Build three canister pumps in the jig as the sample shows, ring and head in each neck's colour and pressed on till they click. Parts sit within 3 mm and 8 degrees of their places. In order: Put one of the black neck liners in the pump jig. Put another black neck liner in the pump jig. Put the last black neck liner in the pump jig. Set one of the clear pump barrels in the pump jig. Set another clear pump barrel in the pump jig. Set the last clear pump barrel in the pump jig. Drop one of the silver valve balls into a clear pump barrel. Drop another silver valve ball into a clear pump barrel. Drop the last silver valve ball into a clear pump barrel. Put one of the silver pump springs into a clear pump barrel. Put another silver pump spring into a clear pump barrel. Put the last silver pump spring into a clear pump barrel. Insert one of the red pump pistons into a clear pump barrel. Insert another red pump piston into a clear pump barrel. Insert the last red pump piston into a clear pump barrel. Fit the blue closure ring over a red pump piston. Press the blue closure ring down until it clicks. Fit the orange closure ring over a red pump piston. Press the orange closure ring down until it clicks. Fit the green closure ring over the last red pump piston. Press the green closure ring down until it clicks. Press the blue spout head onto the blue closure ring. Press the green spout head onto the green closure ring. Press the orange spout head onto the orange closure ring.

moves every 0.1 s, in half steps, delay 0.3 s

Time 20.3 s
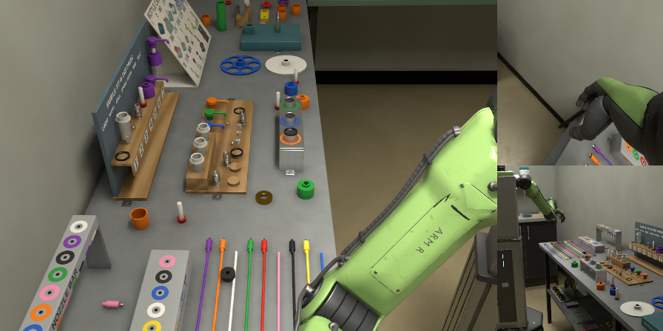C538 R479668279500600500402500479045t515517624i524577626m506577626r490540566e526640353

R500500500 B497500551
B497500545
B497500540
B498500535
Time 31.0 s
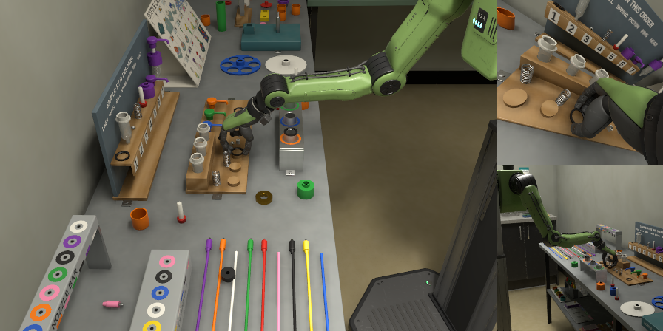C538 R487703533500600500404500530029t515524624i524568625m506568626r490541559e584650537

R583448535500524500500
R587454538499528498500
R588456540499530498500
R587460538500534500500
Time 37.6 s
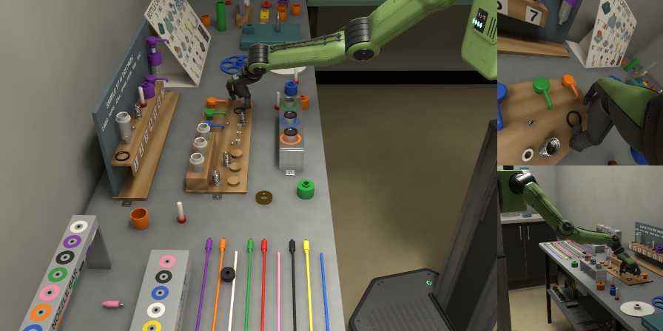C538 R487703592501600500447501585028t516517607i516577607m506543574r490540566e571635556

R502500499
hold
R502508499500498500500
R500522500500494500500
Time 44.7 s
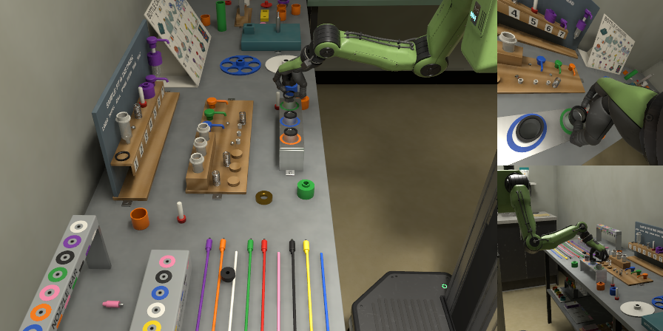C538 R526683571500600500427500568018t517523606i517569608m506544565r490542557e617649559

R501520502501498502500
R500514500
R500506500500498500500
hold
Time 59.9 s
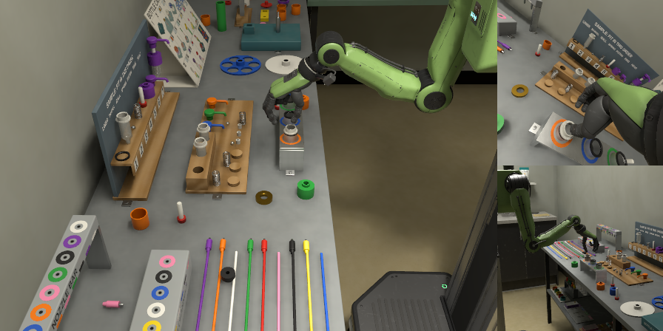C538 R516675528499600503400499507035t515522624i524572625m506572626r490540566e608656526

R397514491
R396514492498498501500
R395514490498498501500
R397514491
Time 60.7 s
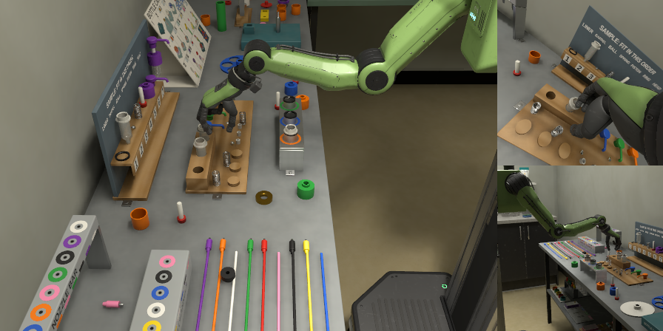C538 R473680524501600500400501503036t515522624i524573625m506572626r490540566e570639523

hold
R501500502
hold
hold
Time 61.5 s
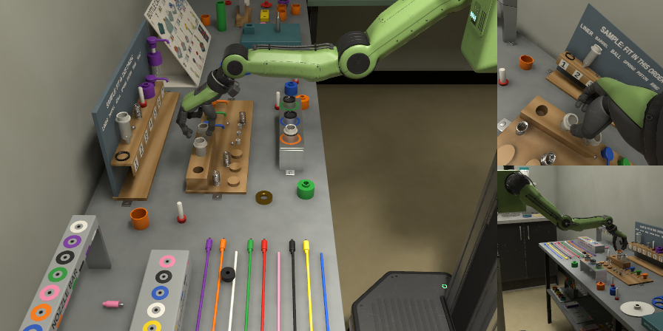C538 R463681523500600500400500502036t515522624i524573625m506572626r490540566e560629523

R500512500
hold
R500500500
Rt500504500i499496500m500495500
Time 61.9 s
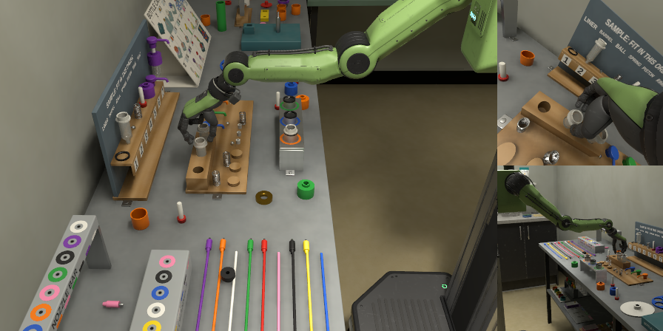C538 R463686523500600500400500502036t515522624i524573625m506572626r490540566e560629523

Rt500505500i499495500
Ri500495500m500495500
Rt500504500i500495500m500494500
Rt500504500i500495500m500495500
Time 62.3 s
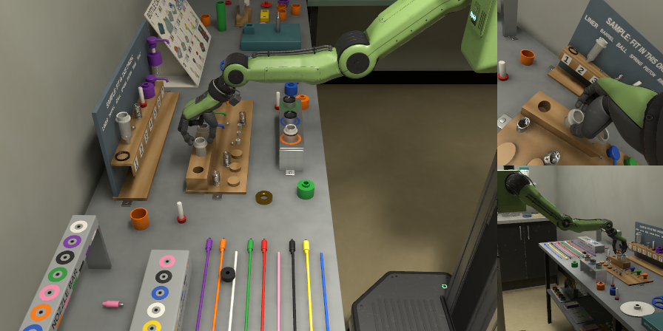C538 R463687523499600500400499502032t515523624i524571625m506570626r490540566e560629523

Rt500499500i500495500m500499499
Rt500501500i500499500m500497499
Rt500508498i500497499m500495498r500500499
Rt501516496i499495498m500492498r500500497
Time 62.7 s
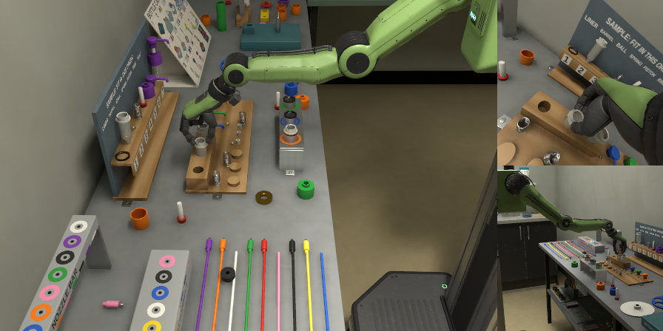C538 R463687523499600500400499502025t515526625i524566626m506566626r490540566e560629523

Rt502519495i499493498m500490497
Rm500490496r500500497
Ri499492497m500488495r500500497
hold
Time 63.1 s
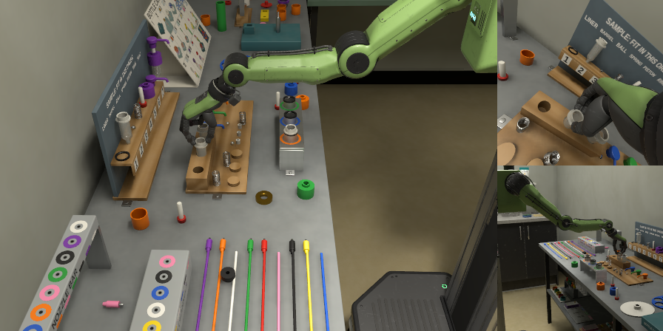C538 R463687523499600500400499502023t515527624i524564625m506566626r490540564e560629523

Rr500500497
hold
R502496499i498492498r500501497
R501480497
R501462497
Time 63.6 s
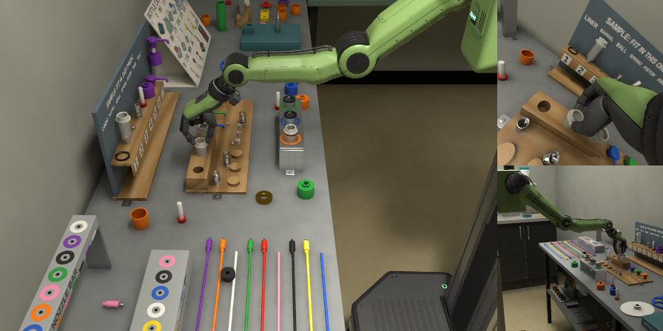C538 R463687523499600500400499502022t515528624i524564625m506566626r490541561e560629523

R499450498r500501498
R503448501
R516442506499502498500
R535442515499504498500m500493497r500501499
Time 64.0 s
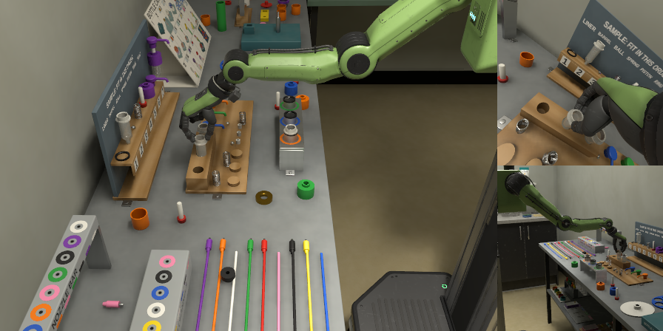C538 R463684523499600500400499502022t515528624i524564625m506566626r490541558e561630523

R562450527500508500500
R587460538500514500500
R602470542500516500500
R603476544499518498500
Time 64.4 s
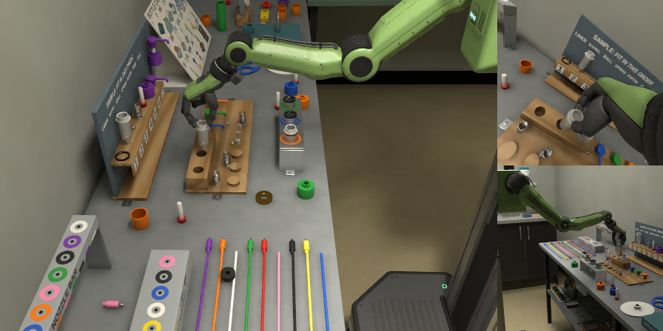C538 R466672524500600500400500504021t516528624i524565625m506563625r490543556e563632524

R603482544499520498500
R603482544499522498500
R604482546499524498500
R604480546499526498500
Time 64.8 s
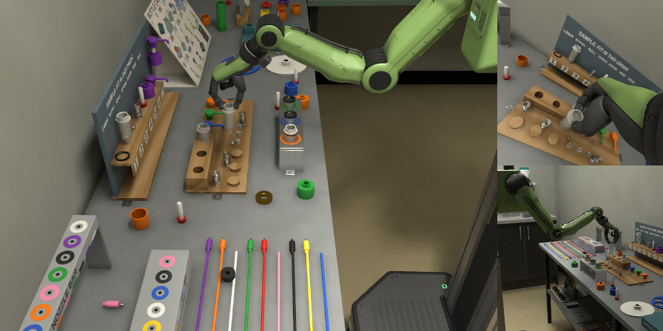C538 R485665533499600500401499514021t516528624i524565625m506563625r490543555e578644529

R604482546499530498500
R598486544499530498500
R580500537499526498500
R558512527500518500500
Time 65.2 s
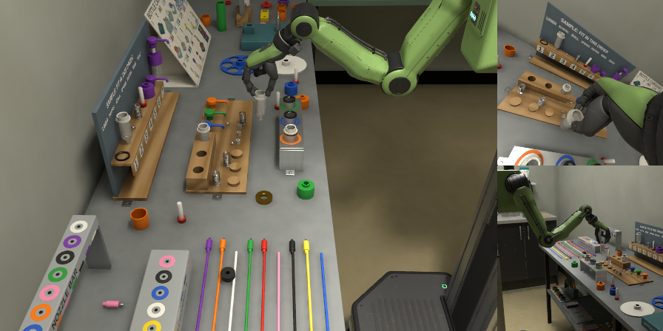C538 R504661541499600500404499529021t516528624i524565625m506563625r490543555e593650537

R531512515
R511506506
R500500500501500497500
R498500501t501517495m500494498
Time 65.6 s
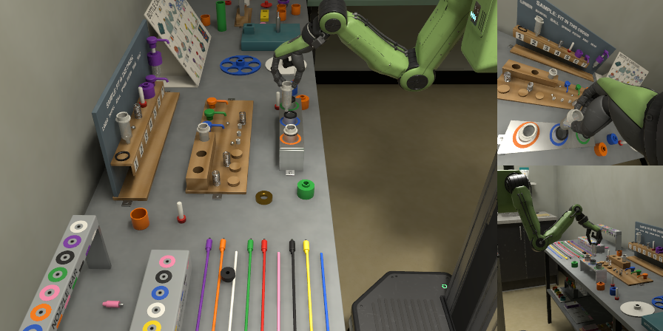C538 R523660549499600500412499547021t516528624i524565625m506563625r490543555e607652546

R498500501
R500502500
R501510502
R500520504
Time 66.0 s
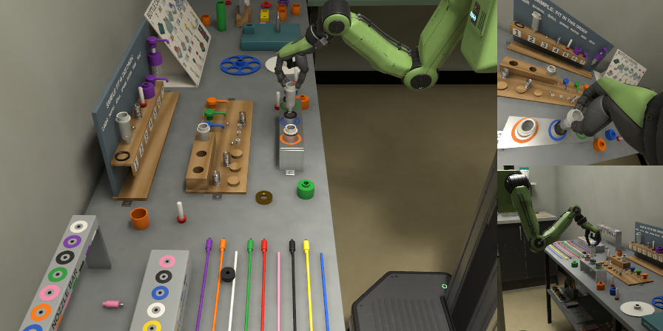C538 R525661550500600500412500548021t516528624i524565625m506563625r490543555e608652547

R500528504500498500500
R501532502
R500532500500496500500
R499528498
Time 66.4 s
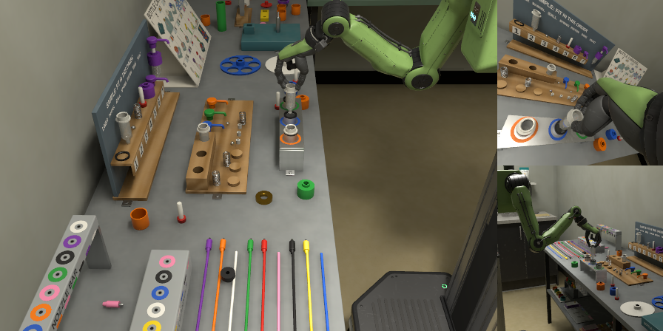C538 R525663550500600500412500548021t515528624i524565625m506563625r490543555e609652547

R500530500500496500500
R500534500500496500500
R500542500500496500500
R502546499500496500500
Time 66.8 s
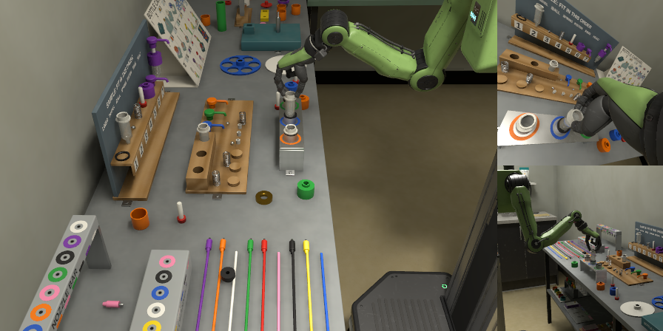C538 R525669550500600500411500546021t515528624i524565625m506563625r490543555e613653547

R502542499500496500500
R499532498501496502500
R499518498
hold
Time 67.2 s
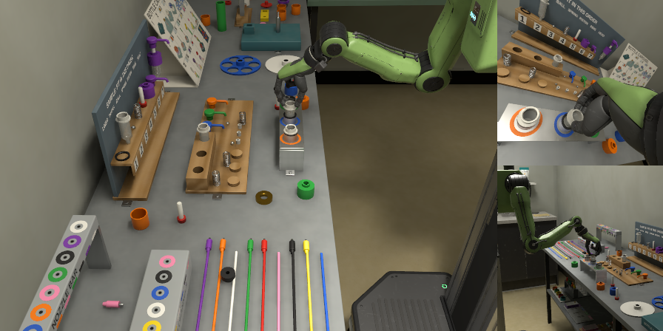C538 R525677550501600500410500544021t515528624i524565625m506563625r490543555e616654546

R500500500500500500500
hold
Rt501513496i499493498m499495498
Rt500504499i500498499m500498499
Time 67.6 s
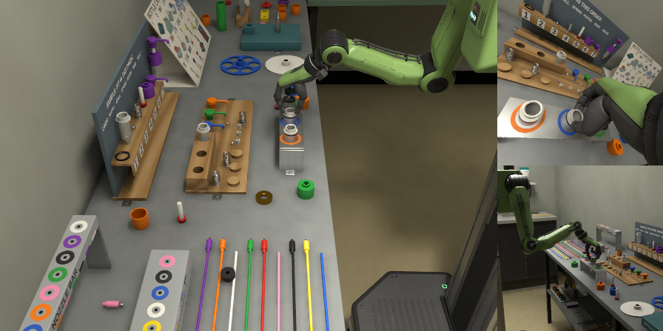C538 R525682550500600500409500542021t515528624i524565625m506563625r490543555e618654545

Rt500499500i500501500m500501500
Rt500498500i500502500m501502500
Rt500497500i500503500m500504500
Rt500496500i500504500m500504500
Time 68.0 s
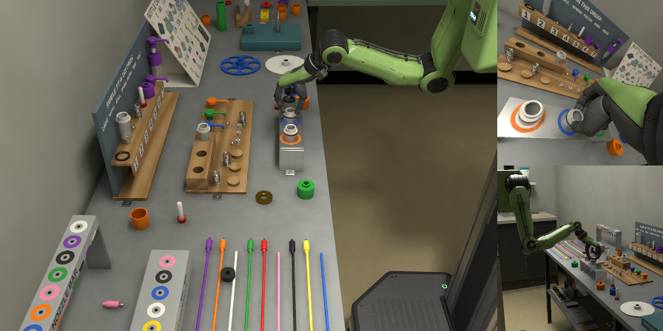C538 R525682550500600500409500542021t515528624i524565625m506563625r490543555e618654545

Rt500496500i500504500m500507500r500498504
Rt500498500m500505500r500499505
Rm500503500r500500506
Rr500499506
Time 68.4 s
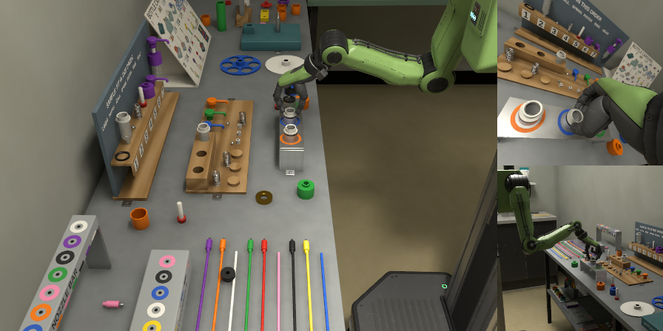C538 R525682550500600500409500542027t515525624i524568625m507566625r490543555e618654545

hold
R500498500r500498504
R497496499
R488482497
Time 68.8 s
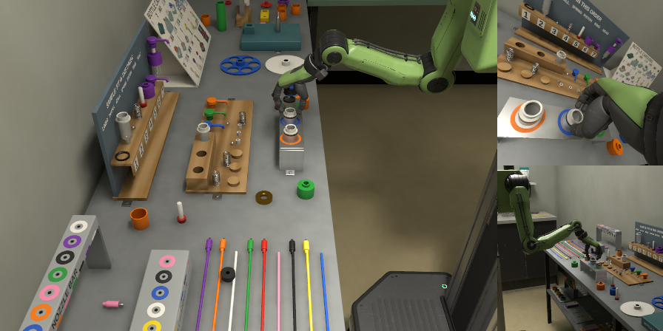C538 R525682550500600500409500542034t515522624i524571625m506572625r490542562e618654545

R472470495t500499500i500501500m500501500
R441476491500494500500
R413492486500488500500i500501500
R399502484500486500500
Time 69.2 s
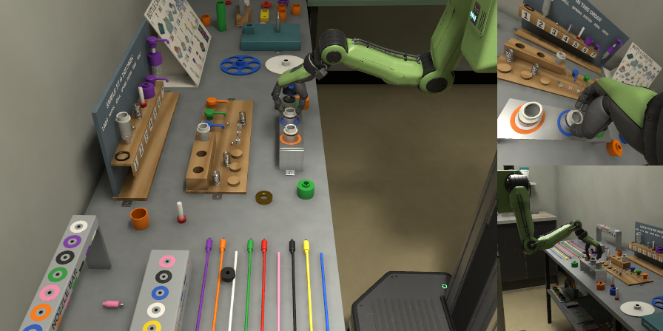C538 R524680550500600500409500542034t515522624i524571625m506572625r490540566e617654545

R397506485500486500500
R399508484500486500500
R399508484500486500500
R399506484501488502500
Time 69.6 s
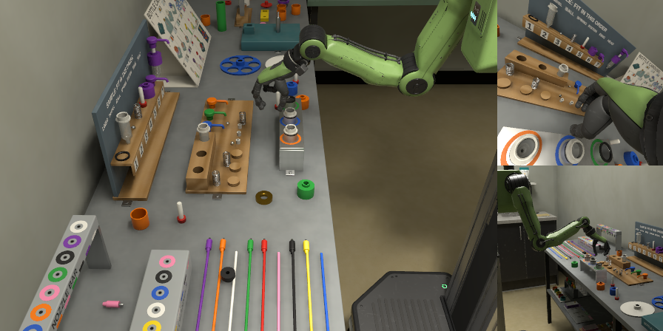C538 R508678548500600500407500536036t515521624i524572625m507573625r490540566e601652540

R396506483499488503500
R399508484499490503500
R401508485499490503500
R418506488501492502500
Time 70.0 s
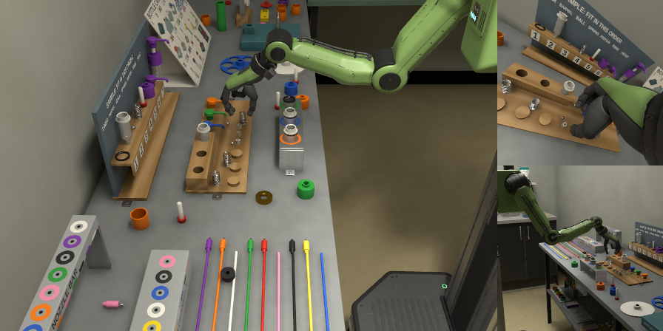C538 R487679544501600500404501527036t515521624i524572625m507573625r490540566e582646535

R439504492501494502500
R468502497
hold
R500500500500500500500
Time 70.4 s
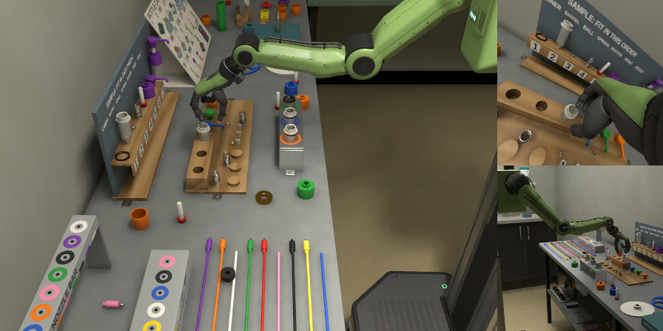C538 R468681541500600500402500520036t515521624i524572625m507573625r490540566e565633532

hold
hold
R502516499
R504528498
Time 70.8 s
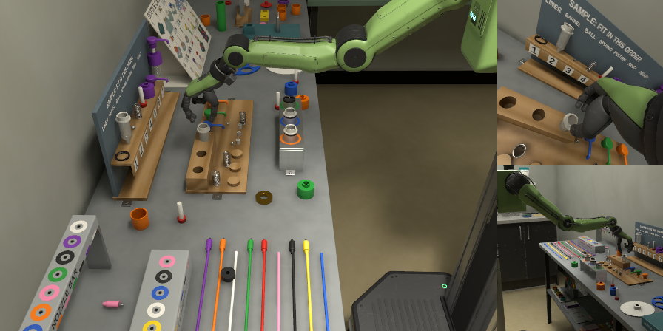C538 R463681541500600500402500519036t515521624i524572625m507573625r490540566e561629532

R504530498
R500522500
R500512500
hold
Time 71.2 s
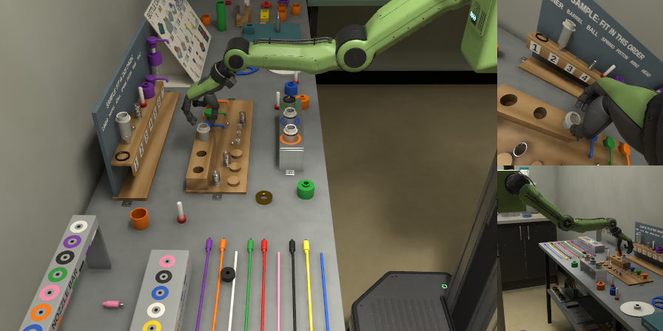C538 R464684540500600500402500519036t515521624i524572625m507573625r490540566e561629531

hold
Rt500504500i500496500m500496500
Rt500505500i500495500m500495500
Rm500495500
